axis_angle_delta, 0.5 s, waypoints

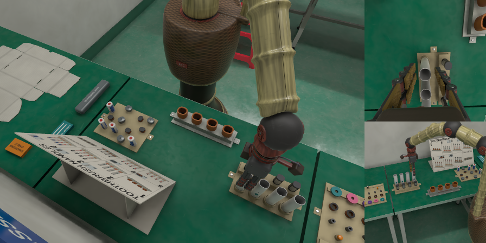R 602 472 130, -1 -1 -100, -100 -6 1, 45. Base. Camera 895 424 787, -47 -29 -84, -50 86 -2

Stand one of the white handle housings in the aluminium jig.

position: 0.0 0.1 -0.7; rotation: 0.52 -0.85 -0.02 0.6; gripper: 1.3
base: 0.0 0.0 0.0
